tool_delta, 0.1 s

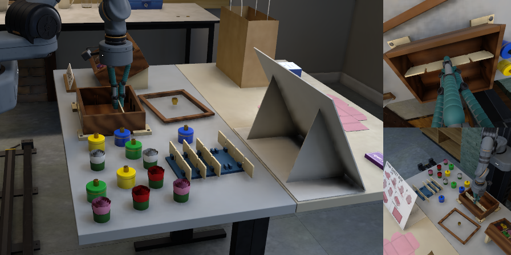R -206 582 1398, 1 100 0, 73 -1 -68, 9. Base. Camera 1435, 2 42 91, 100 -5 0

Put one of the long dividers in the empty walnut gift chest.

R499501517500500500491 B500500500
